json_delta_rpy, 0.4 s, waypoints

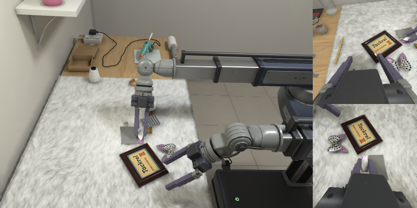R 719 -26 29, 5 55 -83, 100 -8 0, 21. L 630 170 59, 71 0 -71, 0 -100 0, 80. Camera 722 619 717, -6 -76 -65, -100 3 6

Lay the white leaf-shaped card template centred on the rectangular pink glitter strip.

{"right": {"position": {"x": 0.2, "y": 2.1, "z": -10.3}, "rotation": {"roll": -4.6, "pitch": 0.5, "yaw": -0.1}}, "left": {"position": {"x": -0.1, "y": -0.2, "z": 0.1}}}
